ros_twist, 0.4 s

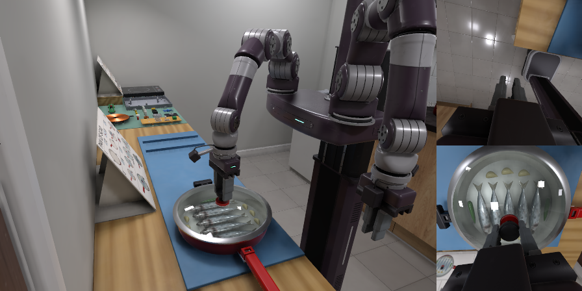R 442 137 124, 0 0 -100, -15 99 0, 38. L 216 458 172, 0 0 -100, 1 -100 0, 15. Base. Camera 721 796 577, -34 -86 -39, -93 36 2

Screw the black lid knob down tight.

right_twist: {linear: {x: -0.001, y: -0.001, z: -0.005}, angular: {x: 0.01, y: 0.00, z: -2.09}}
right_gripper: {position: 0.028}
left_twist: {linear: {x: -0.001, y: 0.000, z: 0.000}, angular: {x: 0.00, y: 0.00, z: 0.00}}
left_gripper: {position: 0.015}
cmd_vel: {linear: {x: 0.000, y: 0.000}, angular: {z: 0.000}}
